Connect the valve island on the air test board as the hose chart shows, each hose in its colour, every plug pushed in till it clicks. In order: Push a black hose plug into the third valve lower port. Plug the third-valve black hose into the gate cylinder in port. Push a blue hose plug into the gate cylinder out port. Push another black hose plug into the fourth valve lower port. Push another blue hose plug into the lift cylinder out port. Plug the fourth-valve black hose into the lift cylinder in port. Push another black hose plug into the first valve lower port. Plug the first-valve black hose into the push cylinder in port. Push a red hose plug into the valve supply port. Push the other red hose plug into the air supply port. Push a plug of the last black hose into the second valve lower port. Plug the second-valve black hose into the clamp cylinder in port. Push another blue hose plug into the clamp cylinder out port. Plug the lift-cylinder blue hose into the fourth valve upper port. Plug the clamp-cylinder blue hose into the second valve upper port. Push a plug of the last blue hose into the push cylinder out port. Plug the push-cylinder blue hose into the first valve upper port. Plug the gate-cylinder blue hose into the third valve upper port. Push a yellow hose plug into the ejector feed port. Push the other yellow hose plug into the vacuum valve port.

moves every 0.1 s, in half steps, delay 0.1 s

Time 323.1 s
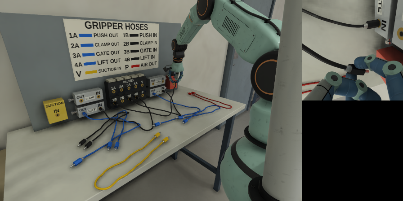C522 R540571512498596527495473596021t500528600i514504643m487505643e557472419

R460510486505442503500
R458510488507444502500
R460510492507458502500
R465508495504474501500
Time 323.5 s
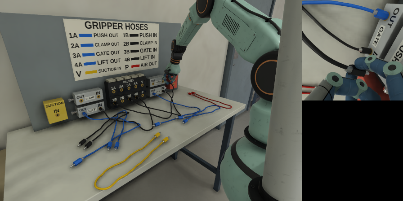C522 R531573508485595526455470584021t500528600i513505643m487505643e556470418

R478506497
R492502501501496502500
hold
hold
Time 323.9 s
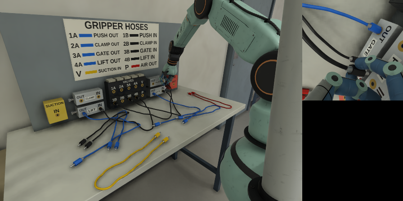C522 R525574508481595527446467578021t500528600i513505643m487504642e555471418

hold
hold
hold
hold
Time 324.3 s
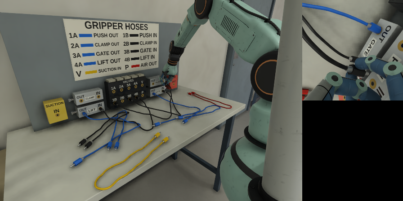C522 R525574508481594527446467577021t500528600i513505643m487504642e555471418

hold
hold
hold
hold
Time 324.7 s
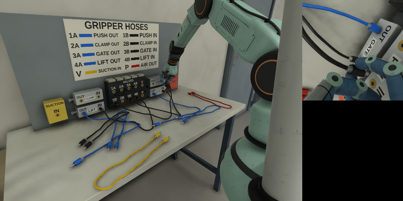C522 R525574508481594527446467578021t500528600i513505643m487504642e555471418

hold
R501492508
R502486518
R503488522
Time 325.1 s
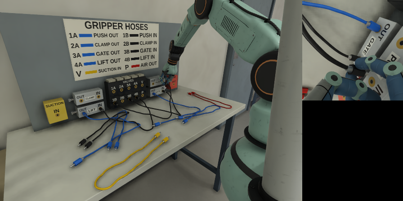C522 R525573509481594527446467578021t500528600i513505643m487504642e555472418

R503494522
R501496515
hold
hold
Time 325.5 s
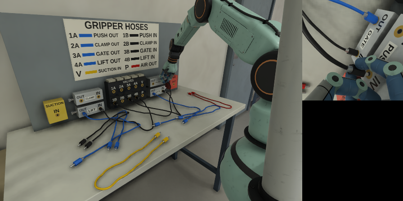C522 R526571513481595527446467578021t500528600i513506643m487504642e556474420

hold
hold
hold
hold
hold
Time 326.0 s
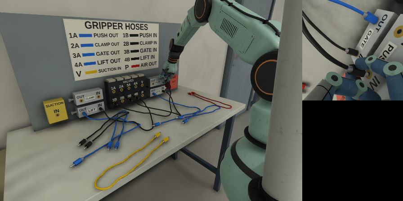C522 R526571513481594527446467578021t500528600i513506643m487504642e556474420

hold
hold
hold
hold
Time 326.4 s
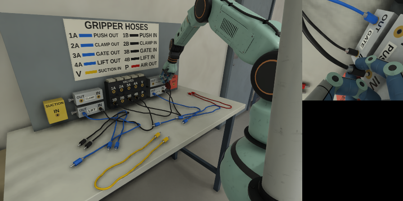C522 R526571513481594527446467578021t500528600i513506643m487504642e556474420

hold
hold
hold
hold
hold
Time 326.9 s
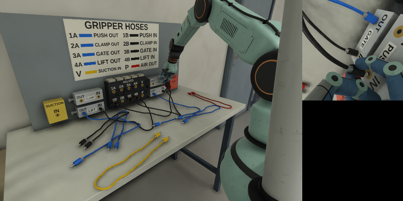C522 R526571513481594527446467578021t500528600i513506643m487504642e556474420

hold
hold
hold
hold
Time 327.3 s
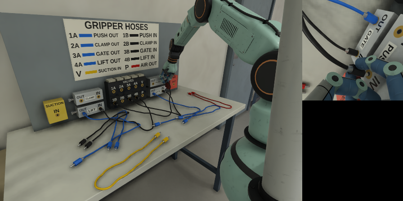C522 R526571513481594527446467578021t500528600i513506643m487504642e556474420

hold
hold
hold
hold
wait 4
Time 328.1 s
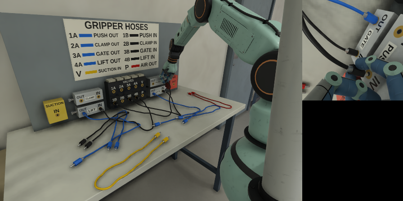C522 R526571513481594527446467578021t500528600i513506643m487504642e556474420

R496502501
R494504502499500498500
R494504502
hold
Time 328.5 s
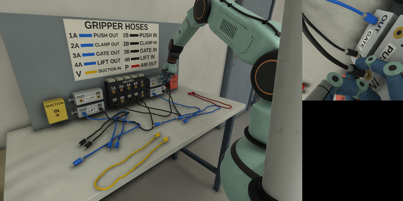C522 R525572513482595526446468578021t500528600i513506643m487504642e555475420

hold
hold
hold
hold
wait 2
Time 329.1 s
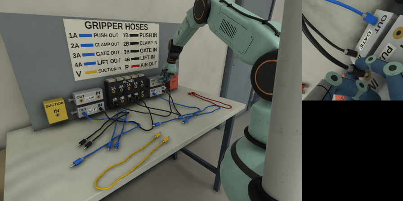C522 R525572513482595526446468578021t500528600i513506643m487504642e555475420

hold
hold
hold
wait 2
R503500503501500502500
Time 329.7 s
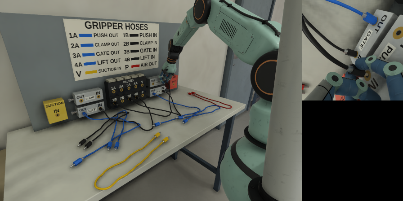C522 R525572513482595526446468578021t500528600i513506643m487504642e555475420

R504500505
R502500506
R499502504
R499504504
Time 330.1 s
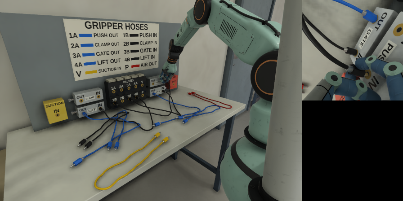C522 R525572514481594527446467578021t500528600i513506643m487504642e555476421

R499504504
R499504504
R499502504
R499502504
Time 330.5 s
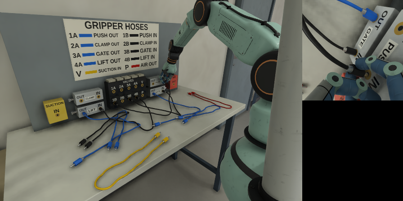C522 R525573515481594527446467578021t500528600i513506643m487504642e555477422

hold
R500500500
hold
hold
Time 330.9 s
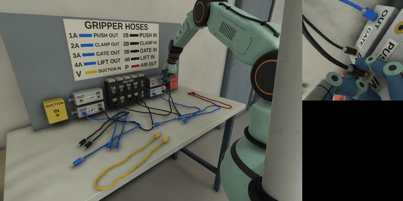C522 R525573516481594527446467578021t500528600i513506643m487504642e555478422

hold
hold
hold
R501500504506496504500
R502502506511492509500
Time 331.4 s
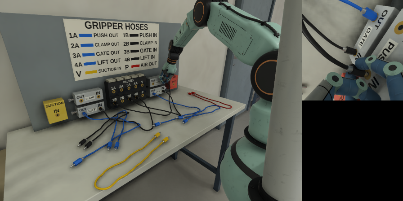C522 R525573516481594527446467578021t500528600i513506643m487504642e555478422

R504504507514490512500
R506504506517490513500
R506500506513494508500
hold
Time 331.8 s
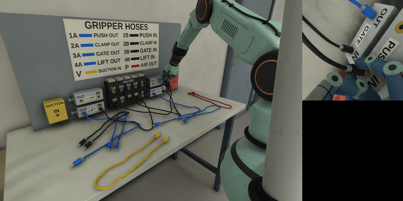C522 R526573517472589535444455570021t500528600i513504643m488503642e558475421

hold
hold
R501502502
R499502503498500501500
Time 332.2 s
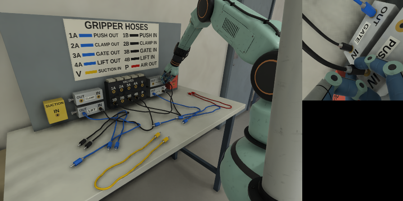C522 R526573517470588537444453568020t500528600i513504643m488504642e558474421

R496500506
R493498511
R491498511
R489498512
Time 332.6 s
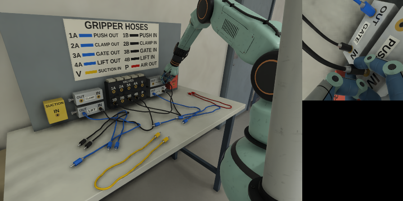C522 R526573518470589536444453568020t500528600i514502642m488502641e558475421

R490498514
R491500511
R492498509
hold
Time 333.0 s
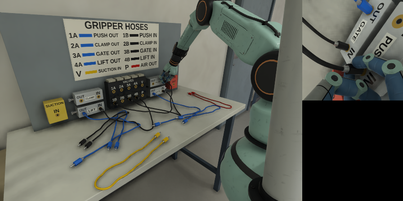C522 R525573520470589536444454569020t500528600i514500641m488500641e558477422

R499500503
R501500497
hold
hold
